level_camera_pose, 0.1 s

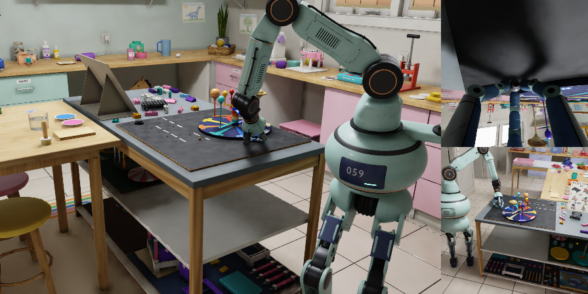R 168 539 1623, 28 74 62, -64 -34 69, 14, tips 0 -17 146, 16 10 146, -8 5 143. Base. Camera 1331, 1 34 94, 100 -2 0
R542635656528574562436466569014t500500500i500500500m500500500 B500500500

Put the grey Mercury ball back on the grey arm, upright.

R542635656529571564436465568000t500506497i494492496
